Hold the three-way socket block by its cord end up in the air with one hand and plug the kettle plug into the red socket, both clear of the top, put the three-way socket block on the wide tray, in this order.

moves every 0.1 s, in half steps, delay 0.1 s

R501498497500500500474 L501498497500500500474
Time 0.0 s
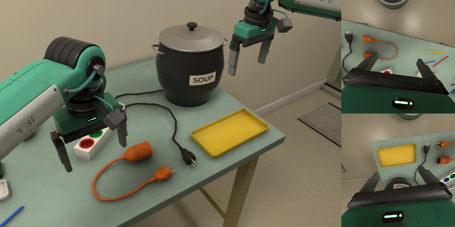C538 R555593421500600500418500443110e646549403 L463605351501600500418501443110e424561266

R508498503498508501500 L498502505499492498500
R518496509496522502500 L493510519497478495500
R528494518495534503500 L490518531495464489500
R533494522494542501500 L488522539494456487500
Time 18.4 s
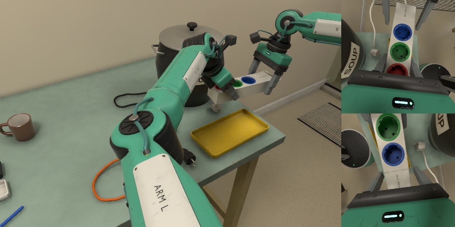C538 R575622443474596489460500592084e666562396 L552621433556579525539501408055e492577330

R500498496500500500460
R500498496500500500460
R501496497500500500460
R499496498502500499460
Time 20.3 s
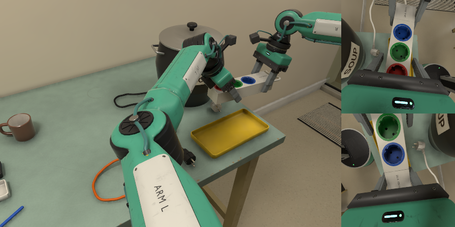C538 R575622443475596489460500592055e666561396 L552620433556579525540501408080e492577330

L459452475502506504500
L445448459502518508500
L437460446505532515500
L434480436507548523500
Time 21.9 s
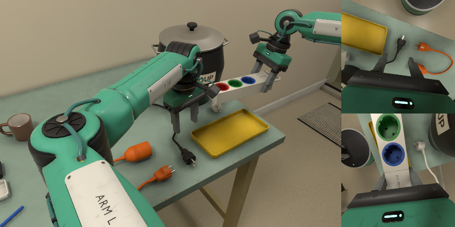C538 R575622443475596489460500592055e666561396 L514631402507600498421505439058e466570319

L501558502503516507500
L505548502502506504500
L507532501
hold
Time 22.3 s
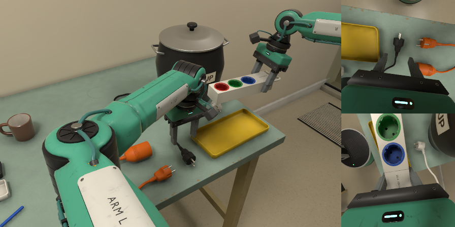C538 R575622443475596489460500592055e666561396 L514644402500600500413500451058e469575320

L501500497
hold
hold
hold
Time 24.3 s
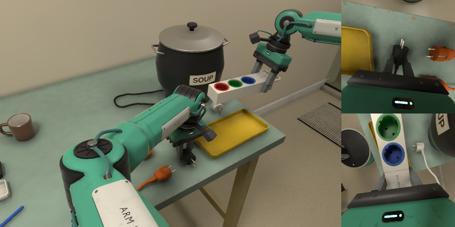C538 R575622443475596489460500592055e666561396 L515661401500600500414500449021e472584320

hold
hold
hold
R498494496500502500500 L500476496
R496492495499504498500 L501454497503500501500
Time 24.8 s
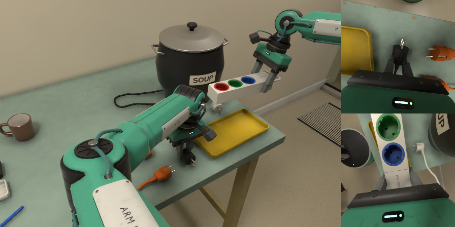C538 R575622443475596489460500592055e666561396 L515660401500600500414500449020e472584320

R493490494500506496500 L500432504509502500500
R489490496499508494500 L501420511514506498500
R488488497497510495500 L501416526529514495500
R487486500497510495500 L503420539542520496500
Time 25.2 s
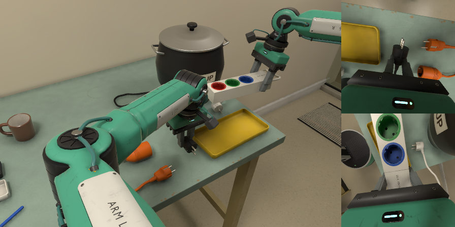C538 R573621443478597490465502594055e664561397 L515646404501600508412505452020e468577319

R487486500499512494500 L505424544550522494500
R484486499499512494500 L506428546550522494500
R486488498499512494500 L506432546550522494500
R487488500497512495500 L506430546553522495500
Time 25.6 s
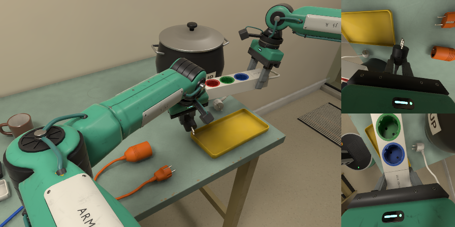C538 R570619444482598490473505596055e660560399 L516631414509591541407522472020e459572314

R487488500498510496500 L507430543553524495500
R486488498500510496500 L509428542553524495500
R488488497500510496500 L506428541552522493500
R488490497498508496500 L508428540552522493500
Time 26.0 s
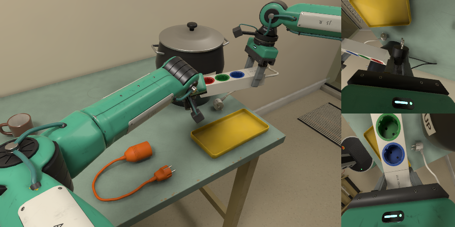C538 R568618444486599490481507598055e656559400 L517616424521569569405531498020e453573309

R490490498498508496500 L507426539553524495500
R491492500500508496500 L509426538551522496500
R493492499500506496500 L510434535550522494500
R492492497499506498500 L514446535548520495500
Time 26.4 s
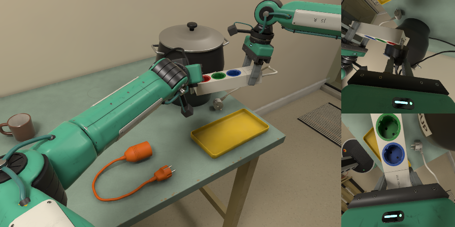C538 R565617444489599490487508599055e652558402 L519601433536539585408531524020e450577306

L515460533544518495500
L521476530538516495500
R501494497500500500500 L524490526531514496500
L525500524528512498500
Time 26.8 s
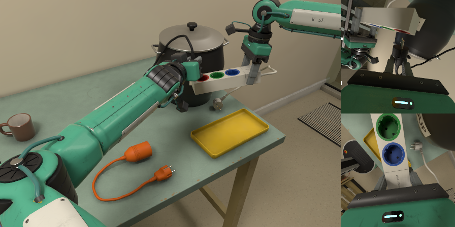C538 R565616444489599490489509599055e651558402 L523594440548512587414524544020e453579308

L520504519523510498500
L515504513517508499500
L509500505511504499500
hold
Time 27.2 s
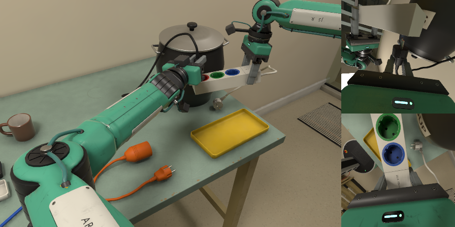C538 R565616445489599490489509599055e651558402 L526596445554499584417518553020e459579313

hold
hold
R498496496
hold
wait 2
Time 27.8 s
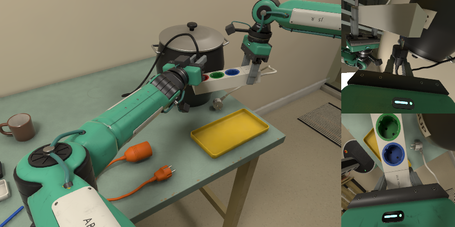C538 R565616445489599490489509599055e651558402 L527596445554498584417518553020e460580313

R500496496
hold
hold
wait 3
L507502497508502498500
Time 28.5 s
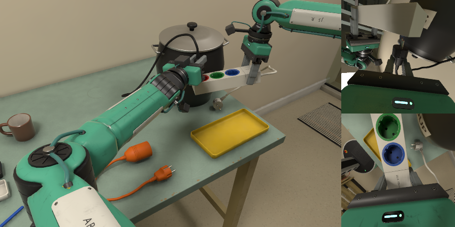C538 R565616444489599490489509599055e651558402 L526596445554498584417518553020e460580313

L512510497514502498500
L511518495
L506518495504500498500
L504510494
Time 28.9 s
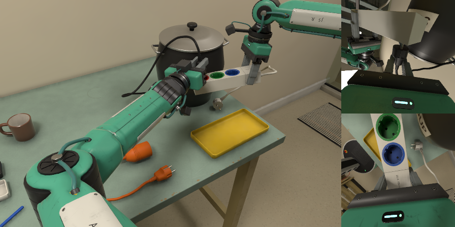C538 R565617444489599490489509599055e651558402 L528598445554493584418516555020e462585313

hold
hold
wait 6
L501500497
L501502497
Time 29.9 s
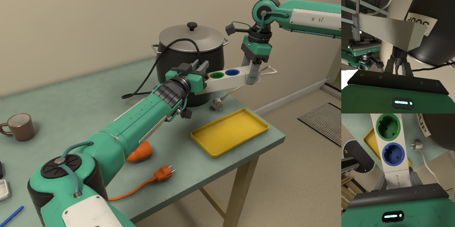C538 R565616444489599490489509599055e651558402 L529600445554492584418516555020e463586313

L500504496
L500504496
L502504495
L502504495
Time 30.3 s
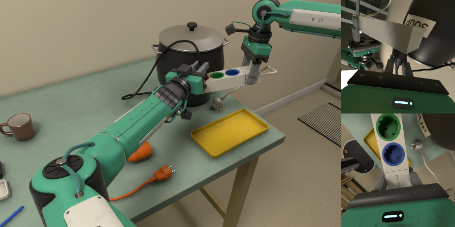C538 R565616444489599490489509599055e651558402 L529602445554492584418516555020e463587313

L502506495
L502506495
L502506495
L500506496
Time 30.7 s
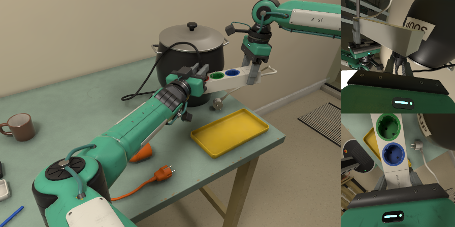C538 R565617444490599490489509599055e651558402 L529603445554492583418517555020e464588313

L502506495
L503506496
L501506497
hold
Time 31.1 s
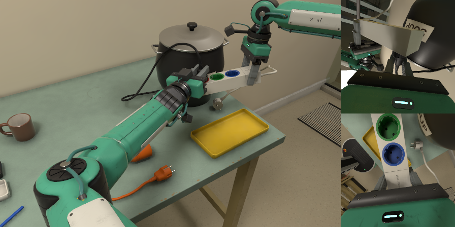C538 R565617444492599490489509599055e650558402 L529604445555492583418517555020e464588313

L500502496
hold
L500500496
L498494496500498500500
L496490495499498498534
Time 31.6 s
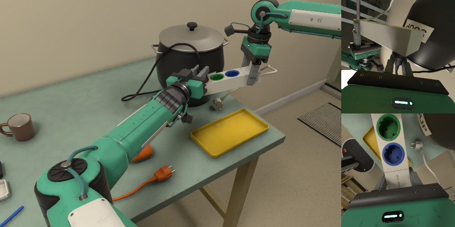C538 R565617444491599490489509599055e650558402 L529605445555492583418517555020e465589313

L496490495501498497500
hold
R501496497
hold
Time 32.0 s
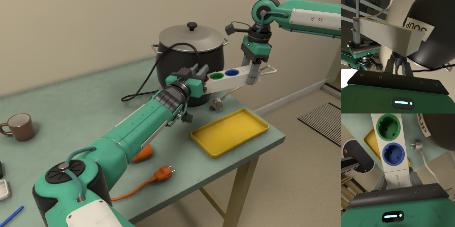C538 R565616444490599490489509599055e651558402 L529604445554491584418519554020e464589313

hold
L500498496500500500500
hold
L498496492500500500535
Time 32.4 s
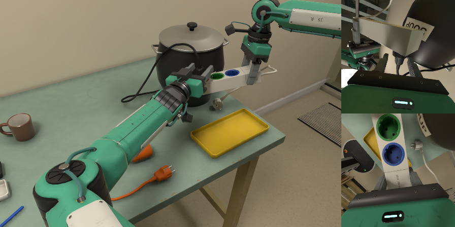C538 R565617444490599489489510599055e651558402 L529604445554491584418518554054e464589313

L488498475
L476502458497500495534
L473510453484504470500
L479516457470508446500
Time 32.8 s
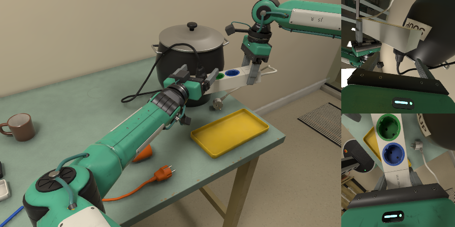C538 R565617445490599489489510599055e650558402 L526604441553491584418520554110e460591309

L486520467463510431500
L491520476460510426500
L496518482459512427500
L498516487459512427500
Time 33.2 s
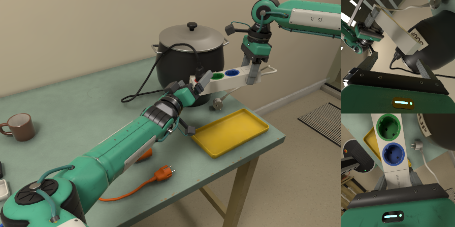C538 R565616444490599489489509599055e651558402 L523608434554487583442566548110e455591305

L500514491460510428500
L505516496460510430500
L509514500464508433500
L512510506466508438500
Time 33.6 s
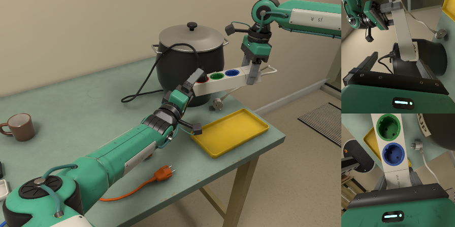C538 R565616444490599489489509599055e651558402 L523613433553484583490596525110e456590306

L516504515474506455500
L518496525485504472500
L519492526493502486500
L515492522
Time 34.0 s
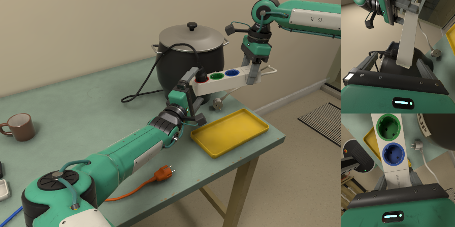C538 R565616444490599489489509599055e651558402 L526614437552482584525597506110e461590310

L508494512
hold
hold
L500498496
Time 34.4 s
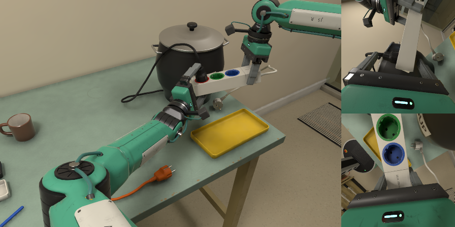C538 R565617444490599489489509599055e650558402 L528613440551481584527596505110e465590313

hold
hold
L499498498500498500490
L500500500499496498460
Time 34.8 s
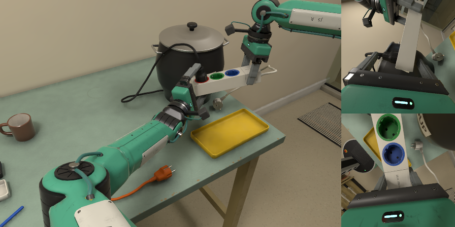C538 R565617444490599489489509599055e650558402 L528613440551481584527596505110e465590313

L499500498499498498460
L501498497500500500460
L501494497500500500460
L500494496499500498460
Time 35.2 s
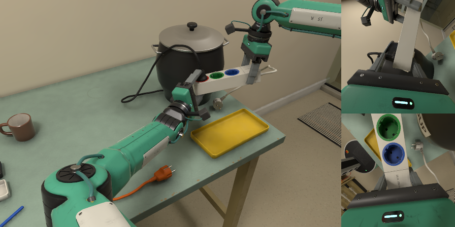C538 R565616444489599489490510599055e651558402 L528614441550482585527596505069e465591313

L500494496499500498460
L498494496499500498460
hold
hold
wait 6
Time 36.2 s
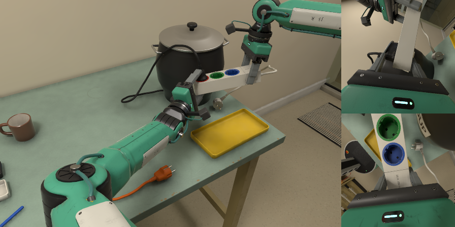C538 R565616444489599489490510599055e651558402 L528614441550482585526596505069e465591313

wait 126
L500494496501500497525
hold
hold
L500500496499500498500
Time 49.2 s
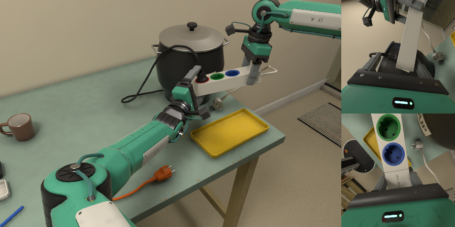C538 R565617444490599489489510599055e651558402 L528614441550481584527596506094e465591313

L495502485499500498505
L484506466e476500482
L469508444
L457508427
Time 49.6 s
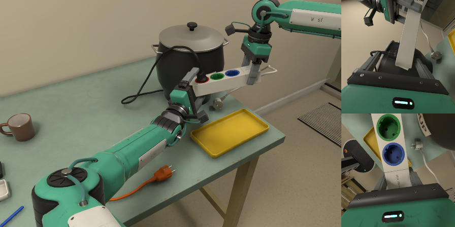C538 R565617445490599489489510599055e651558402 L526615437550481585527596505099e463591311

L448504423
L446496428
R498502496502498504500 L448490436
R493518494503490507500 L451484448
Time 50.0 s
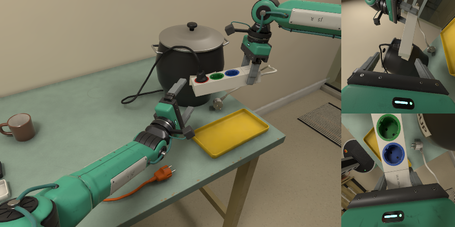C538 R565616444490599490489509599055e651558402 L515615422550481585527596505099e449592298

R487538491503482512500 L456482459
R486552489505476515500e504522498 L462482467
R491562486506472517500 L473486475
R506566484504468518500 L489492485
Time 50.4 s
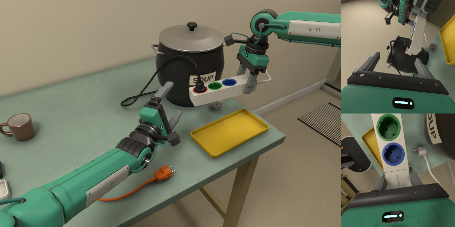C538 R562626443484598490475506597055e651561402 L506612414550481585527596505099e441588289

R516566482503470516500
R516558483502478513500
R515552484502486508500
R508544485501492506500 L498496496
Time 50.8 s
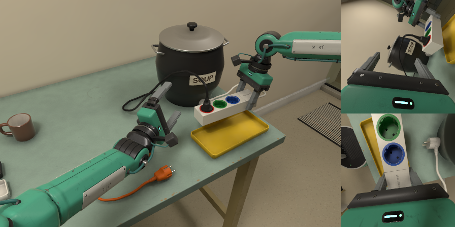C538 R565640440478597488456501590055e656567400 L505612414550481585527596505099e439587288

R505536487
R506530488
R505520491
hold
